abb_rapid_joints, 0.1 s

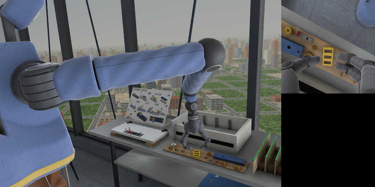R joints 99 33 -125 90 -62 4 24, 835 -267 52, 3 -6 -100, -54 84 -6, 43, tips 0 -33 158, 15 32 160, -15 32 160. Torso joints 742. Base. Camera -164 -959 684, 64 73 -23, 74 -67 -8
MoveAbsJ [98.6,32.7,-124.8,89.6,-61.7,3.8,23.9], vmax, fine, tool0;
g_MoveTo 43.0;
Set_thumb [0.0,-33.4,158.4];
Set_index [15.2,32.2,160.1];
Set_middle [-15.2,31.9,160.3];
Set_torso [742.5];
Set_base [0.0,0.0,0.0];

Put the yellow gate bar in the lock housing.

MoveAbsJ [98.9,32.4,-125.7,89.6,-60.9,4.1,24.2], vmax, fine, tool0;
g_MoveTo 42.6;
Set_thumb [0.0,-33.5,158.9];
Set_middle [-15.2,31.2,160.2];
Set_base [-0.1,0.0,0.0];
